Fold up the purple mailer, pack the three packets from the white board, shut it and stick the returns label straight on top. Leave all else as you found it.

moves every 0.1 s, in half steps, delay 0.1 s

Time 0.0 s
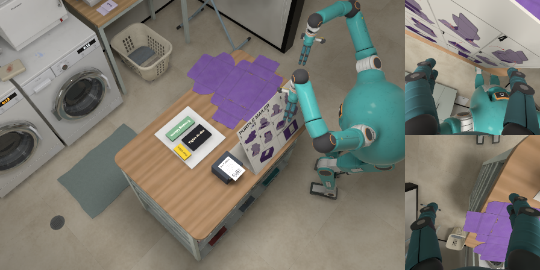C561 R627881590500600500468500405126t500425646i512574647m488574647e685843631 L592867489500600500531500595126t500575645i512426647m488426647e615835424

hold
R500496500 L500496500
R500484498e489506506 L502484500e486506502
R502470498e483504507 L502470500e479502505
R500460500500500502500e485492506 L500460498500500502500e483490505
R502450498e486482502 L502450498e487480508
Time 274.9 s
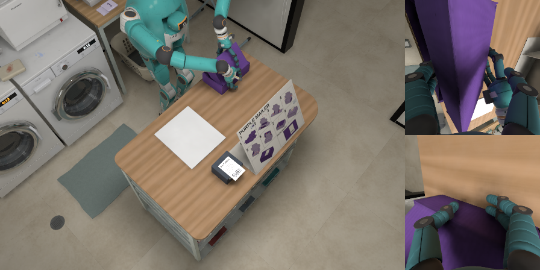C561 R534911566542586529454547425049t500466646i512533647m488532646e437844555 L522891586524591467566459437117t500569646i512435647m488434648e518799669

Rm500501501
Li500501501m500501500
Rt500500499 L500500498498500498500i500500501m500500499
L507500493497500495500i500500501
L507498491497500495500i500501500m500499500
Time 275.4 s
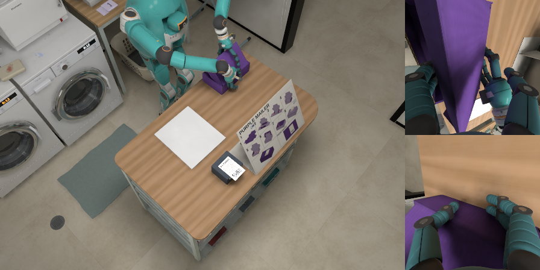C561 R534911566542586529454547425050t500466646i512533647m488534647e437844555 L523890585526590466565458437118t500569646i512434647m488434647e517799668

L488486512502500502500i500502500
L462472535507500509500
L449460545509500509500
Rm500499500 L445452544509500509500i500501500m500499500
L442442538507500507500
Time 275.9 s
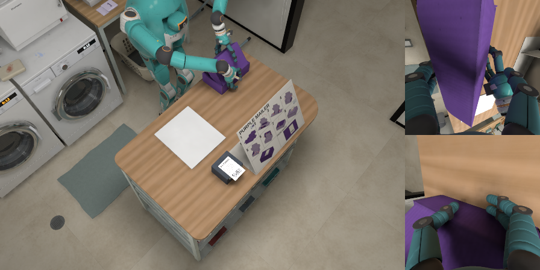C561 R534911567542586528454547425050t500466645i512533647m488534647e437844555 L517885590523592468566461436119t500569646i512433647m488433647e516794672

L443436530505500505500i500499500
Rt500500501 L463458517
L487486506i500498500
hold
hold
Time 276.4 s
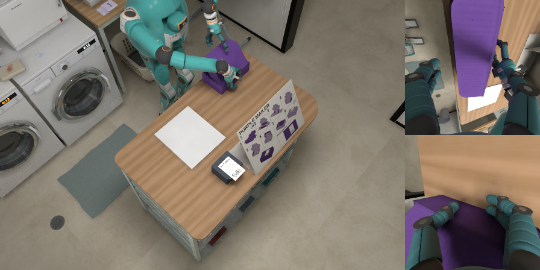C561 R534911567542586528454547425050t500466646i512533647m488533647e437844555 L506873597520594471568466435120t500569646i512433647m488432647e513787679

hold
L500500500
L507502493509500509500t500492500i500507500m500507500
L519506483524500526500t500488500i500511500m500511500
Rt500500499 L528508476537500538500m500511500
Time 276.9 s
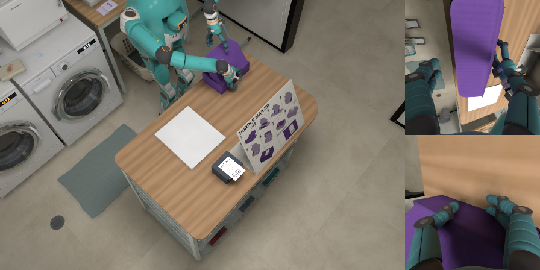C561 R534911567542586528454547425050t500466646i512533647m488533647e437843555 L506873597517595474569470434118t500568646i512433647m488433647e514789678

L528510474540500543500t500493499i500509499m500509499
Rt500499499 L524512475536500540500t500496500i500503500m500504500
L521514479529500535500t500497500i500504500m500503500
L514520488514500516500t500504500m500502500
Rt500500501 L502528500492500489500t500498501i500507500m500507500
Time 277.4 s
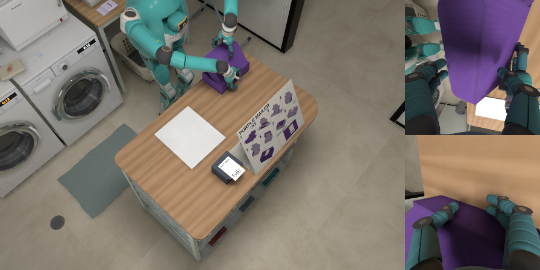C561 R534911567542586528454547425050t500466645i512533647m488533647e437843555 L512876591481598508571519432093t500555646i512445647m488446647e518809660

L493532509476500472500t500501500i500500499m500501500
L488532512472498469500t500493500i500504500m500504500e501452545
L493536507477500478500t500498499i500499500m500497500e498466528
L503534496486500488500e499490508
L512534490495500495500
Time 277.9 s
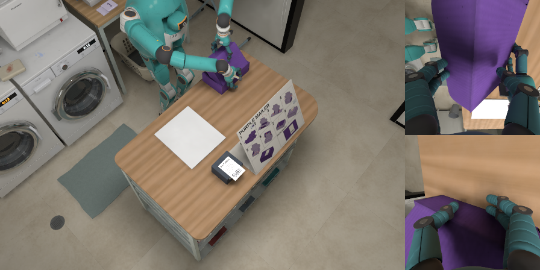C561 R534911567542586528454547425050t500466646i512533647m488533647e437843556 L511885592499600491572495431087t500553646i512447646m488449647e519803667

L514528486500500500500t500501500
L516530486505500505500
L519526483509500509500i500503500
Rt500500499 L514522486509500509500
L505522497502500502500
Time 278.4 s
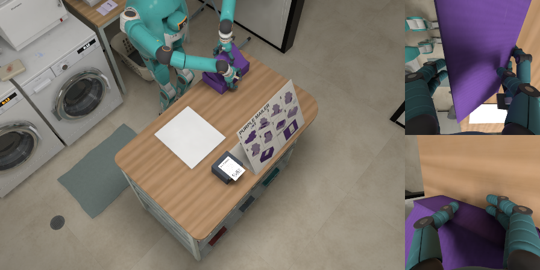C561 R534911567542586528454547425050t500466646i512533647m488533647e437844556 L515893588497600493572498431092t500554646i512444646m488445646e520810662

L495520505497500495500i500504501m500502500
L491514509495500493500i500505501m500503500
L491510509497500495500
Lt500495500i500503500
L497504504t500490501i500504501m500503501
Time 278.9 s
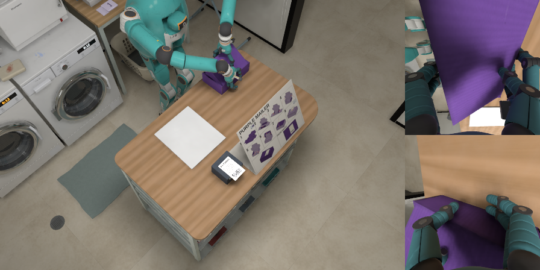C561 R534911567542586528454547425050t500466645i512533647m488533647e437844556 L514897589498600492572495431094t500557645i512446647m488446646e521810662

Li500504500
Rt500500501
L497504504t500491501
L497506504502500502500m500503500
L495508505
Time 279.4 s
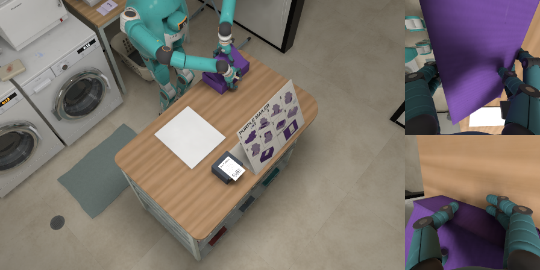C561 R534912567542586528454547425050t500466646i512533647m488533647e437844556 L514897589499600491572495431093t500556645i512446647m488446647e521810663

L495510505
L495510505504500503500
L495512505
L495512505505500505500i500505500m500504500
L495514507t500490501i500506501m500505501
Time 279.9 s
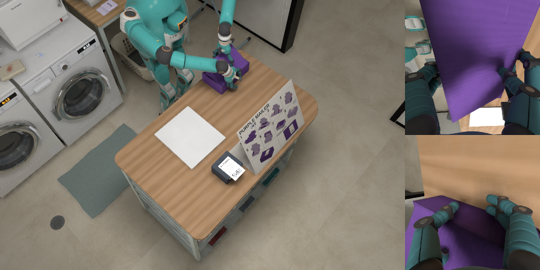C561 R534912567542586528454547425050t500466646i512533647m488533647e437844556 L514898589499600491572495431093t500556645i512446646m488447647e521810663

L495512505505500505500
Lm500504500
L497510506t500491501i500504500
Lt500490501i500505500m500505500
hold
L499510504t500491501i500503500m500503500
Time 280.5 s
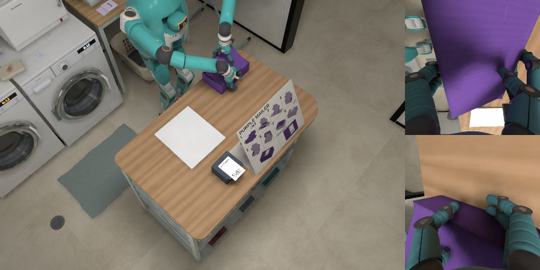C561 R534912567542586528454547425050t500466646i512533647m488533647e437844556 L513898590498600491572495431092t500557645i512448647m488448647e521810663

L502512502505500505500t500498501i500497500m500497500
L504512503507500505500t500506501i500491500m500490500
L506514503507500505500t500509501i500489500m500489500
L504502503504500503500t500510500i500491500m500491500
Rt500500499 L497476504498500498500t500508499i500495499m500495499
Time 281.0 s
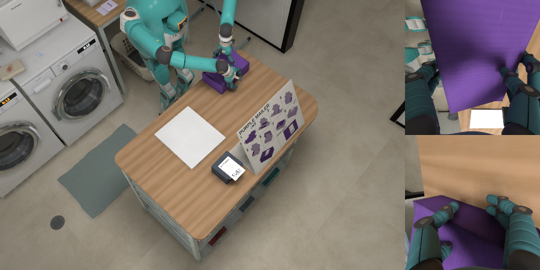C561 R534912567542586528454547425050t500466646i512533647m488533647e437844556 L514899590497600493572498431106t500562646i512439647m488439647e521812662

L483462516i500499500m500499500
L462466535t500500499
L448476549504500503500t500498500
L446480550503500505500
L450490547505500507500
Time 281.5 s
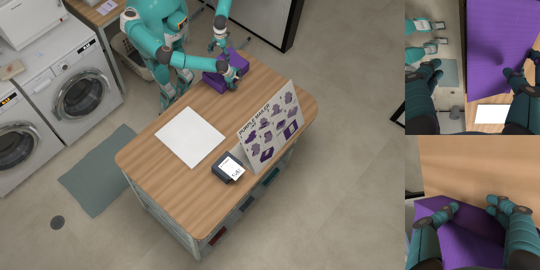C561 R534911567542586528454547425050t500466645i512533647m488533647e437843555 L506891598498600493572497431113t500566645i512436647m488436647e521804668

L455504544509500507500
L465520531511500510500e502502500
L481534517510500512500e506520487
L493540507508500511500
L497534504505500507500
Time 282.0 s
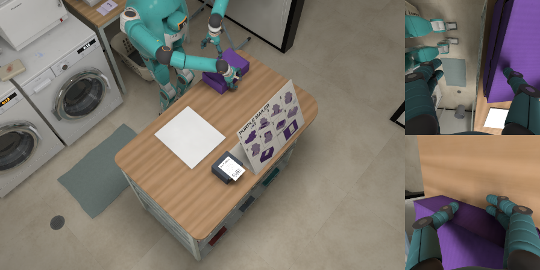C561 R534911567542586528454547425050t500466645i512533647m488533647e437844555 L497896607490599500572508431113t500567645i512436647m488436647e521802671

L500526502504500503500t500498501
L500522500
L500516500t500497501
hold
hold
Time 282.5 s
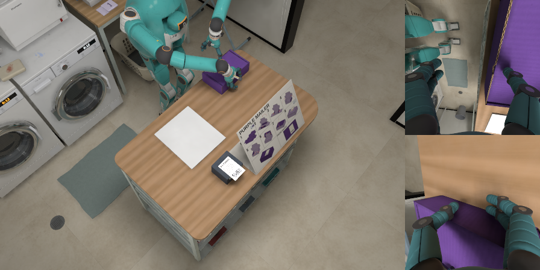C561 R534911567542586528454547425050t500466645i512533647m488533647e437843555 L496900607488599501572509431113t500566645i512436647m488436647e522806668

Lt500497501
hold
R505490493500502500500t500508501i500495500m500495500 L500496500t500490501i500508500m500507500
R515470480500504500500t500510501 L500478500t500487500i500511500m500511500
R514444476494510501500t500506501i500495500m500494500 L502460500i500511500m500511500
R501422482488518502500t500505500i500495500m500494500e493424503 L502454500t500493500i500511500m500511500
